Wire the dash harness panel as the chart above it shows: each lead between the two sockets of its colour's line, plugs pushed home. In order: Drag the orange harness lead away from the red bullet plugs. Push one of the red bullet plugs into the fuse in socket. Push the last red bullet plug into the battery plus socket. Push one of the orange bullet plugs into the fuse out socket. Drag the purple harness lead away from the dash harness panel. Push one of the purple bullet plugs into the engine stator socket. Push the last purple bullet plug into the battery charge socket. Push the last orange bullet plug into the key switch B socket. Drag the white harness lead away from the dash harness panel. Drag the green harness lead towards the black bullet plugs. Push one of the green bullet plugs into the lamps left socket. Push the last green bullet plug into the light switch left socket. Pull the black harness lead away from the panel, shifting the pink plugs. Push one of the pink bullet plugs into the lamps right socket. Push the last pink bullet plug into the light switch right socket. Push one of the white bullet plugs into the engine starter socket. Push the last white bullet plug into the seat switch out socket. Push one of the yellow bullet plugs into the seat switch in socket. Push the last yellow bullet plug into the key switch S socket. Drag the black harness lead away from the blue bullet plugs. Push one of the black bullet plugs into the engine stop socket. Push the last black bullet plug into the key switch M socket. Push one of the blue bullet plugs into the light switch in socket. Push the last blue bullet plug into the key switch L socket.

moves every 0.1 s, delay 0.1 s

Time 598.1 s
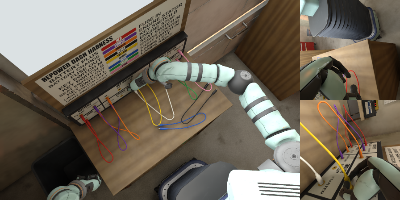C572 R478737342472587541418501442001t518529590i515548592m506538553e580702329 L438732247462580547409458498011t514477590i514444591m505464563e446674159

R501499505
hold
hold
hold
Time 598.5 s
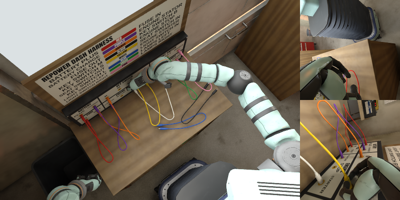C572 R477737342472587541418501443001t518529590i516548592m506538553e580702329 L438732247462580547409458498011t514477590i514444591m505464563e446674159

hold
hold
R503499503t499512493i503486491
R504499502t499504498i501495497
